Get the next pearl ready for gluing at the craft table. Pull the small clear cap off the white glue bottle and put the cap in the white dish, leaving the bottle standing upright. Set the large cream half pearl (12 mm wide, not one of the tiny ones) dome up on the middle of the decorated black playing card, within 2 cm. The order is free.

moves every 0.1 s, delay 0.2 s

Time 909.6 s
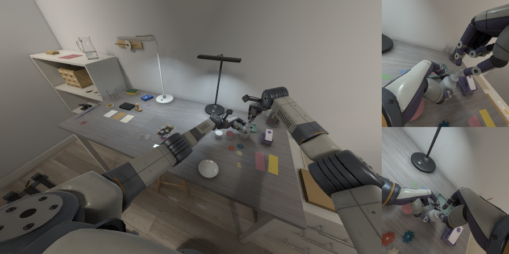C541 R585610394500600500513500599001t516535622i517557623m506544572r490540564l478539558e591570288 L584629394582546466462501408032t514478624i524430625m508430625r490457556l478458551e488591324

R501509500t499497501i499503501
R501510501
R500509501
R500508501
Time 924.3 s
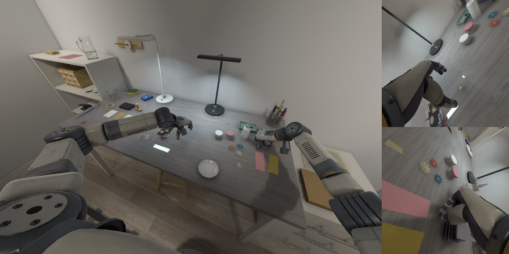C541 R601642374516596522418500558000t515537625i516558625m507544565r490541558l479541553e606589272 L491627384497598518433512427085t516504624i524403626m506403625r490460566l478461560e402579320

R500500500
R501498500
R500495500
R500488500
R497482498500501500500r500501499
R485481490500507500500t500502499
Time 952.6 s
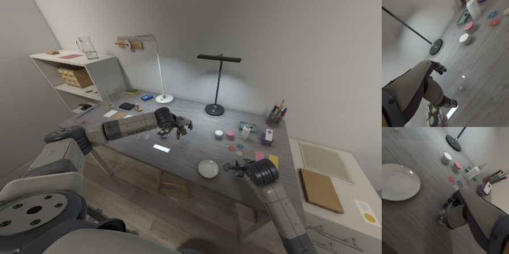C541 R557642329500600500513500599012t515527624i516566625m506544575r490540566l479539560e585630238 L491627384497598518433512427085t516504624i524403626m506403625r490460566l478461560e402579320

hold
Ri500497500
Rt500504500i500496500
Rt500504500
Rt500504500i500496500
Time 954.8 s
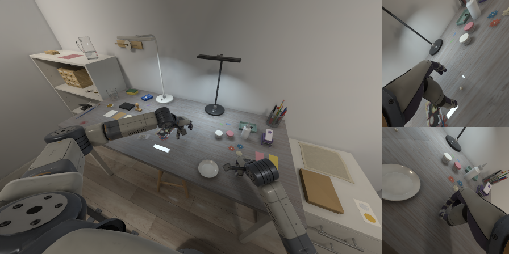C541 R557641329500600500513499599000t515537624i517558625m506544566r490540558l479540553e585630238 L491627384497598518433512427085t516504624i524403626m506403625r490460566l478461560e402579320

R490475502m500501498r500501499l500501499e506490520
R476479504e505487526
R460489508e501485530
R448497510r499501499e497483534
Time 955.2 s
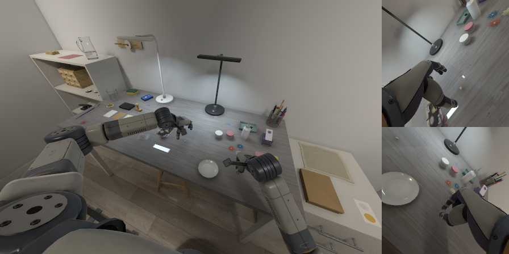C541 R555633330500600501513499599000t515537624i517558625m506544563r490541557l478541552e586628243 L491627384497598518433512427085t516504624i524403626m506403625r490460566l478461560e402579320

R445500510e493481536
R450503509e484488529
R458507507e477496518
R472511505e481502507
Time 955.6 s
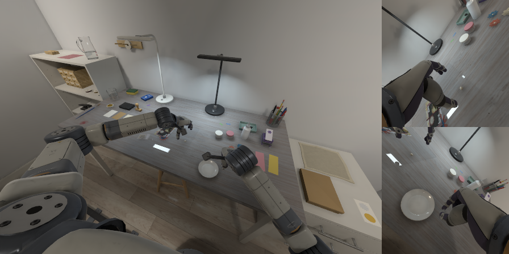C541 R536631333501600500514500599000t515537624i517558625m506545562r490542556l478542551e584622256 L492628384497598518433512427085t516504624i524403626m506403625r490460566l478461560e402580321

R486513502
R496512501
R499508500
R500505500
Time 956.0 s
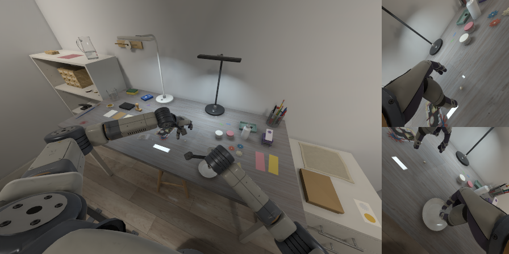C541 R524635335501600500514500599000t515537624i517558625m506545562r489542556l478542551e577621261 L492628384497598518433512427085t516504624i524403626m506403625r490460566l478461560e403580321

R500503500
R500502500
hold
Rt502510497r500501500
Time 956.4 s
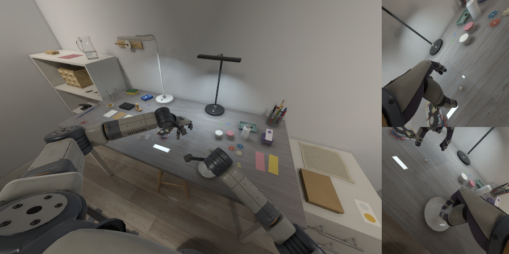C541 R523638335500600500514500599000t515537624i517558625m506545562r489542556l478542551e577622260 L492628384497598518433512427085t516504624i524403626m506403625r490460566l478461560e402580321

hold
hold
Lm500501500
Lt500502500i498497500m499514498
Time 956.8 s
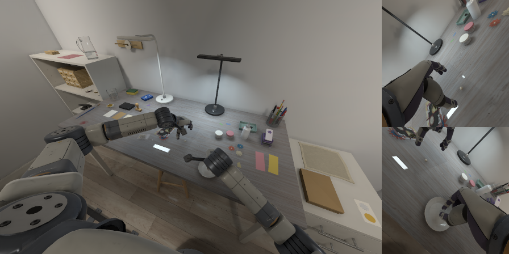C541 R523638335500600500514500599000t516537624i517558625m506545562r490543556l478542551e577622259 L492628384497598518433512427085t516504624i524403626m506403625r490460566l478461560e402580321

Lt500505500i495494499m498540482
Lt500507499i493493498m499546464
Lt500506499i494494499m501535454
hold
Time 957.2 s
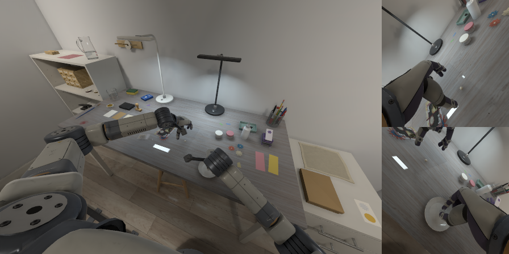C541 R523638335500600500514500599000t516537624i517558625m506545562r490543556l478542551e577622259 L492628384497598518433512427080t515506624i522400625m505421622r490460566l478461560e402580321

hold
Lm501501495
Lm500501498
R500502500 L500501500t499489501i499510501
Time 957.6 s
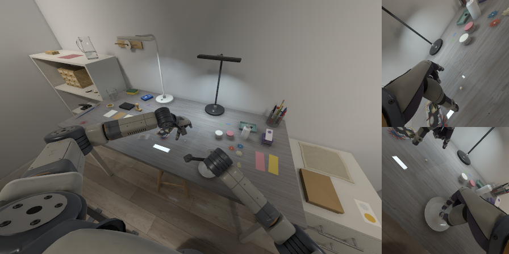C541 R523638335500600500514500599000t516537624i517558625m506545562r490543556l478542551e577622259 L492628384497598518433512427071t515512623i516395624m506456576r490460566l478461560e402580321

R500505500 L500502500t500488503i500512503m500500499r500500499l501500499
R500508500 L500503500t500494501i500503501r500500501l501500500
R500508500 L500504500t500493501i500507501r500499500
R500506500 Lt501474500i501527500m500500498r500499498l500499498
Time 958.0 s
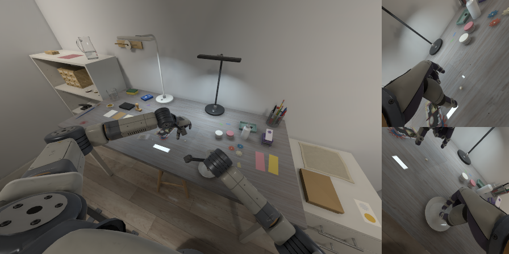C541 R523639335500600500514500599000t516537624i517558625m506545562r490543556l478542551e577623259 L492628384497598518432512427057t515502625i515405626m506456574r490460565l479461559e402580321

R501503500 Lt500500499i500501499m500500501r499500500l500499500
L500500500t500491500i500506500m500500499r500500499
R500500500 Lt499514498i499485498m500500501r500500502l500500501
Lt500509499r500500501
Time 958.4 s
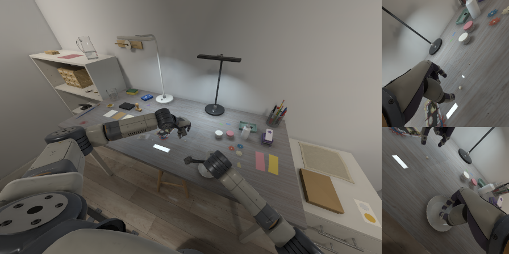C541 R523641335500600500514500599000t516537624i517558625m506545562r490543556l478542551e577623258 L492629384497598518432512427040t515491626i516416627m506456574r490460565l479460559e402580320

Rt501508498i501493498 Lt500505498i500497497
Rt500503499i500497499 L500502500500499500500t501494494i500510487
Rt500499500i500501500 L500504500500498500500t500489487i500513484
R500499500t500497500i500503500 L500506500500497500500t501488484i501510485
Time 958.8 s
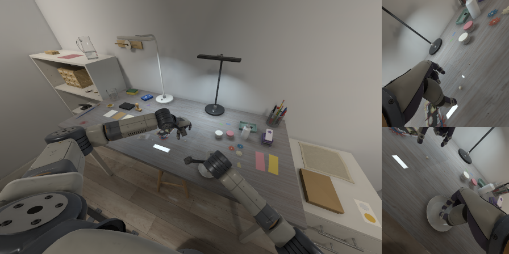C541 R523641335500600500514500599000t516537624i517558625m506545562r490543556l478542551e577623258 L492629384497598518433512427050t515498624i515410625m506456574r490460566l478460559e402580320

R500497500t500495500i500505500 L500508501500496500500t501490487i502509493
R500490500t500492500i499508500m500499505r500498503l500498504 L501512501500496500500t501488493i501510498
R500481500i499505500m500499504r500497504l500499503 L501516500500495500500i501511499
R501468499t499496500i499503500m500499508r500498506l501498506 L501517500500496500500t501491499i501505499
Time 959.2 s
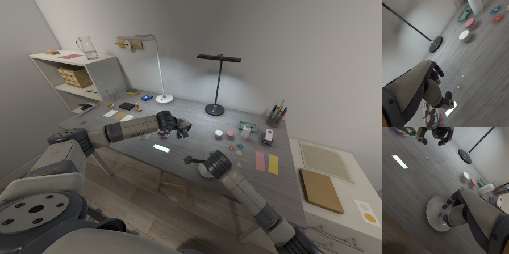C541 R523640335500600500514500599006t516533624i517562625m506545562r490543556l478542551e577623258 L492632385497598518436512424027t517483608i516425608m506456574r490460566l478460559e403582320

R504459497m500500505l501500503e503485518 L500515500500497499500t500499500i500502499
R512456489l500500503e521477518 L500513500t501493497i502509496m500500498r500500498l501500499
R522460479t500494500i500505500m500500502r500500502l500500502e539471513 L500511500t500499500i500502501m500500501r501500500l500500501
R529467473t500492500i500508500m500500502r500500502e547470505 L501508500t500498500i500500501m500500501r500500501
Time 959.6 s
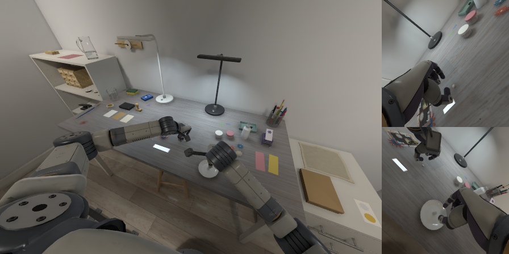C541 R524626334500600501514499599012t515528624i516567625m506544570r490540562l478540557e577620263 L492639384496598518440512421015t517474606i517433607m506456574r490460566l478460559e405585320

R530474472m500500502r500500502e540479497 L500506499t500494499i500505499m500501500r500500499l500500499
R524481477m500500502r500500502l501500501e526489493 L500505500t500500501i499498500m500500501r499500500l501500500
R516487484m500500502 L500504500
R508494492 L500503500t500503501m500499501r500500501
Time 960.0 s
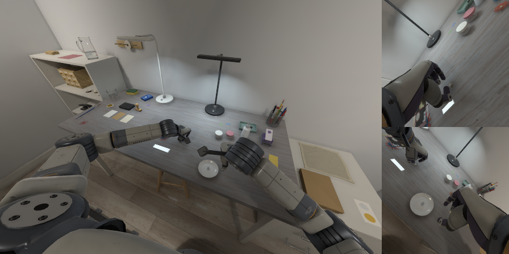C541 R536613324500600501513499599023t515520624i516574626m506544572r490540565l478540558e594608266 L492642384496598518441512420006t517469605i518438606m506457574r490460565l478460559e405586319

L500503500i500499501
L500502500
L500502500
hold
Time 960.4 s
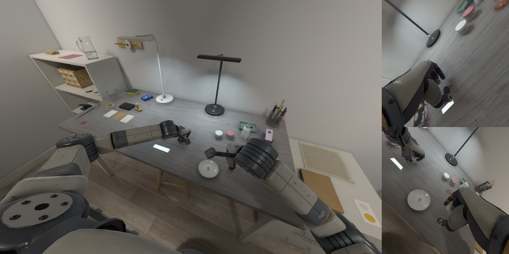C541 R539610321500600501513499599024t515520624i516575626m506544574r490540566l479540559e598607264 L492643384497598518441512420011t517471606i517434608m506456575r490460566l479461560e405587319

L500501500
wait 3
L500502500
L500504500
L500506500
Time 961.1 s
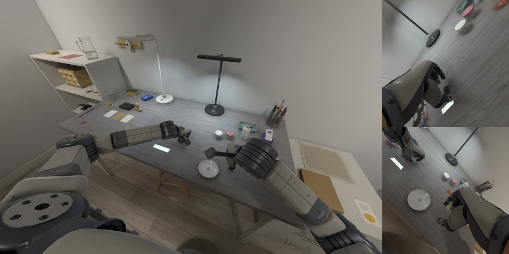C541 R539610321500600500513500599024t515520624i516575626m506544574r490540566l479540559e598607264 L492643384496598518441512420011t517471606i518435608m506456575r490460566l479461560e406587319

L500507500
L500506500
hold
L500501500
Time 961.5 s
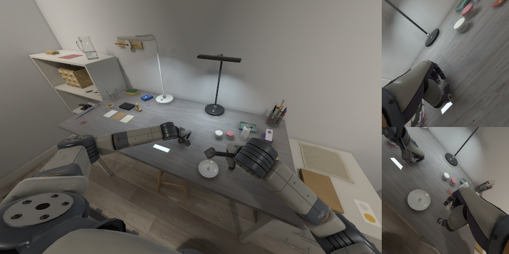C541 R539610321500600500513500599024t515520624i516575626m506544574r490540566l479540559e598607264 L492646384496598518441512420011t517471606i518435608m506456575r490460566l479461560e406588319

hold
L500501501
hold
Lt500495500i500505500
L500501500
Li500505500
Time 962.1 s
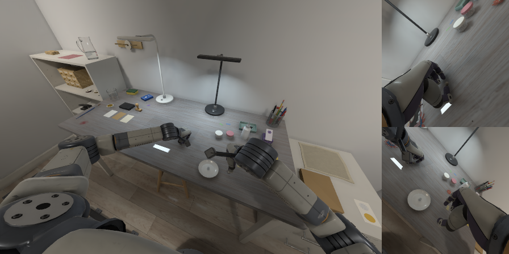C541 R539610321500600500513500599024t515520624i516575626m506544574r490540566l479540559e598607264 L492646385496598518441512420011t517471606i518435608m506456575r490460566l479461560e406588319

L500501500i501505500
Li501505500
Lt501503501i501505500
Lt500504501i500505500
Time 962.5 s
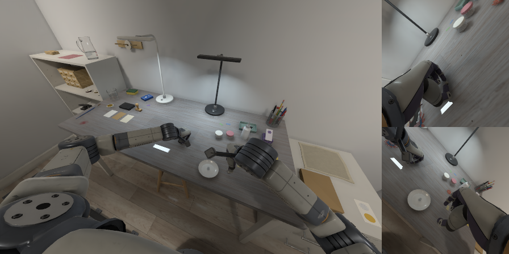C541 R539610321500600500513500599024t515520624i516575626m506544574r490540566l479540559e598607264 L492647384496598518441512420002t517466606i518441608m506456575r490460566l479461560e406588319

Li500505500
Lt500499500i500502499m500500499
Lt501496499i501502498m500500497r500500497l500500498
hold
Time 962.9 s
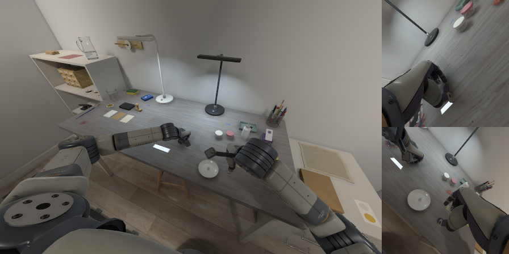C541 R539610321500600500513500599024t515520624i516575626m506544574r490540566l479540559e598607264 L492646385496598518441512420002t517468606i519447609m506456575r490460566l479461560e406588319

Lt500496499m500500497r500500497l500500497
Lm500500497r500500497
Lt500498499m500500497r500500497l500500498
Lm500500497l500499498
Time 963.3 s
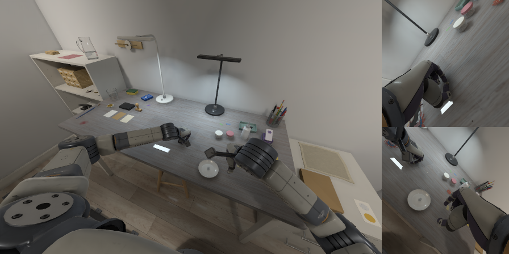C541 R539610321500600500513500599024t515520624i516575626m506544574r490540566l479540559e598607264 L492646385497598518441512420000t518466606i519445608m506456571r490460563l479461557e406588319

Lt500497498i500505497m500500497r500499498l500499498
Lt500496498i500506497m500500497r500499498l501499498
L500500500t500495498i501506497m500500497r500499498l501499498
L500498500m500500497r500499498l500499498
L500496501r500499498l500500498
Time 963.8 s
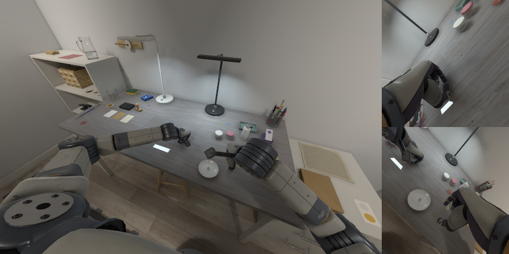C541 R539610321500600500513500599024t515520624i516575626m506544574r490540566l479540559e598607264 L492646385497598518441512420000t518466606i519445608m507456567r490459560l478459554e406588319

L499490501t501494497i501507497m500499498l500499498
L497485502
L487485510i501506497r499499499
L475489519
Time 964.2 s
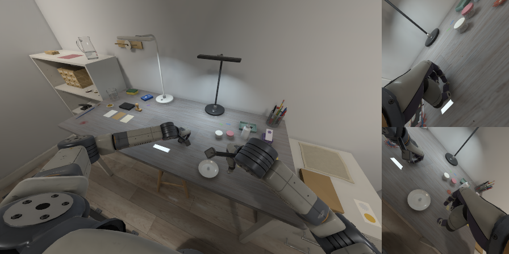C541 R539610321500600500513500599024t515520624i516575626m506544574r490540566l479540559e598607264 L492644384496598518441512420000t517466607i519446608m507456564r490458557l478459552e406587319

L463493528
L457497532
L455500534
L455500534
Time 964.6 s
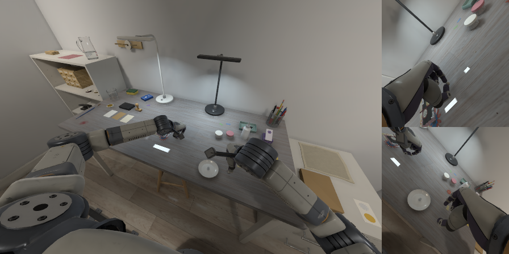C541 R539610321500600500513500599024t515520624i516575626m506544574r490540566l479540559e598607264 L482640392496598518441512420000t518466607i519446609m507455563r490457556l478458551e401583318

L461500530
L466501525
L476504518
L487506510
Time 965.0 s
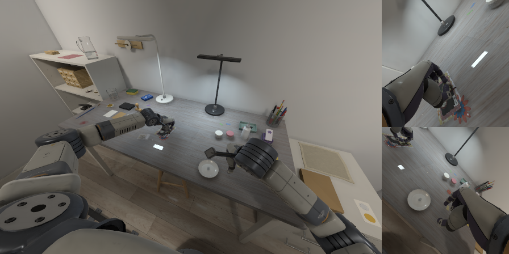C541 R539610321500600500513500599024t515520624i516575626m506544574r490540566l479540559e598607264 L464639405497598517441512420000t518466607i519446609m507455563r490457556l478458551e398579317

L495507505
L498506501
L500504500
L500503500
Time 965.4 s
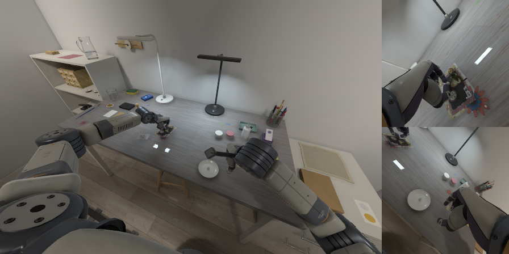C541 R539610321500600500513500599024t515520624i516575626m506544574r490540566l479540559e598607264 L457642410497598517441512420000t518466607i519446609m507455563r490457556l478458551e399579317

hold
hold
hold
L500502499
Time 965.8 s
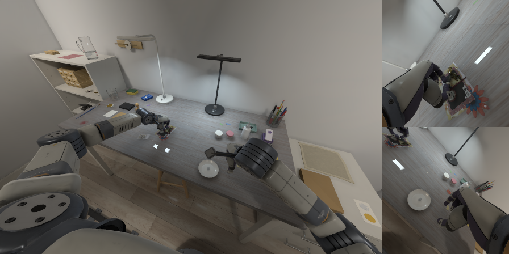C541 R539610321500600500513500599024t515520624i516575626m506544574r490540566l479540559e598607264 L457643410497598518441512420000t518466607i519446609m507455563r490457556l478458551e399579317

L500504499e500498501
L500505499
L500504500
L500504500
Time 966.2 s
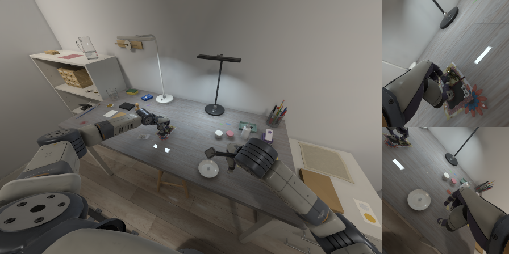C541 R539610321500600500513500599024t515520624i516575626m506544574r490540566l479540559e598607264 L457644410496598518441512420000t518466607i519446609m507455563r490457556l478458551e399579317

hold
hold
hold
Lt500497498i500503498
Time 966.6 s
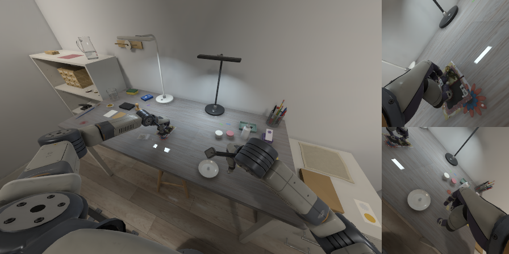C541 R539610321500600500513500599024t515520624i516575626m506544574r490540566l479540559e598607264 L457645410496598518441512420000t518466607i519446609m507455563r490457556l478458551e399579317

Lt500499500i500501500
Lt500502500i500498500
Lt500505500i500495500
Lt500509501i499488499m500500502r500501502l500501501
Lt500504500i499491499m500501507r500501504l501502505
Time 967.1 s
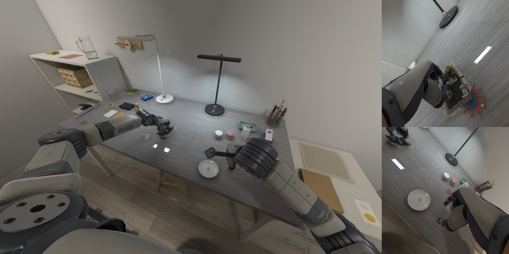C541 R539610321500600500513500599024t515520624i516575626m506544574r490540566l479540559e598607264 L457645410496598518441512420001t518466607i519446609m507455563r490457556l478458551e399579317

Lm500502508l500501503
Lt500498499m500501507r501503504l501502505
Lm500500505r501502504l500501504
hold
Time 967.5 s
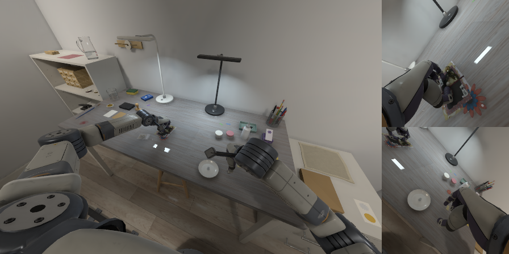C541 R539610321500600500513500599024t515520624i516575626m506544574r490540566l479540559e598607264 L457645410496598518441512420011t518472607i518436608m507456569r490459560l478459555e399579317

Lr500500502
L500499500r500500502l500500501
L500494500
L500487500r499499502l501500501
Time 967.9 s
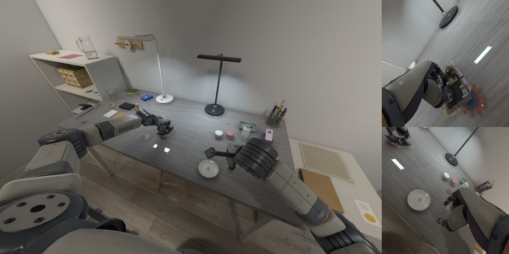C541 R539610321500600500513500599024t515520624i516575626m506544574r490540566l479540559e598607264 L457645410496598518441512420010t518471606i518435608m507456574r491461564l478461558e399579317

L500477501
L499465500
L493458500t499510500i499490500
L483456501
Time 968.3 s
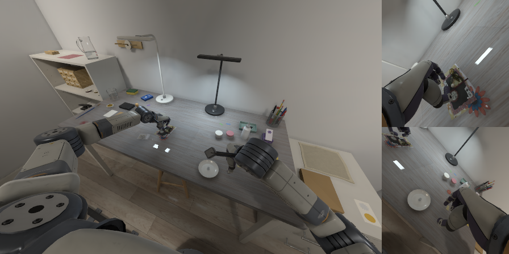C541 R539610321500600500513500599024t515520624i516575626m506544574r490540566l479540559e598607264 L457638410497598518441512420010t518471606i518435608m507456574r490460566l479461559e398578317

L473459501t499508500i499492500
L466465501500500500500
L465471502
L471478502
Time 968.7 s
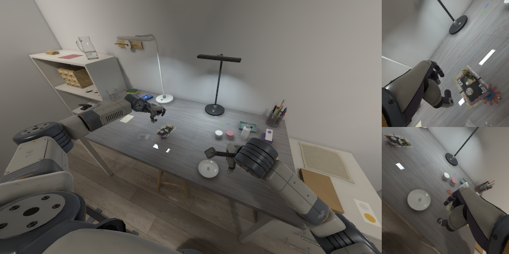C541 R539610321500600500513500599024t515520624i516575626m506544574r490540566l479540559e598607264 L449621410496598518441512420024t517480606i517426608m507456574r490460566l479460560e393571314

L480484501
L487490500
L491494501
L495496501
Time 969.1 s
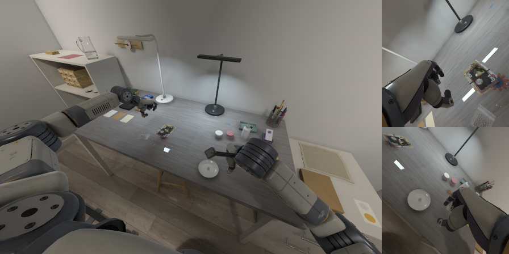C541 R539610321500600500513500599024t515520624i516575626m506544574r490540566l479540559e598607264 L438612411496598518441512420024t517480606i517426608m507456574r490460566l479460560e389567311

L497498500
L498499500
hold
L500500500
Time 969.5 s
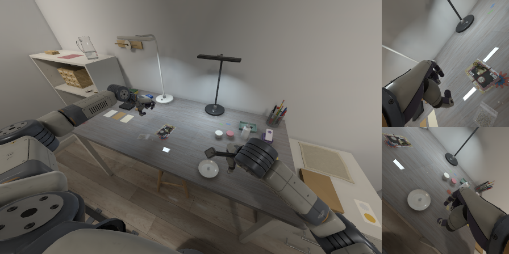C541 R539610321500600500513500599024t515520624i516575626m506544574r490540566l479540559e598607264 L436610411496598518441512420024t517480606i517426608m507456574r490460566l479460560e388566310

hold
hold
hold
hold
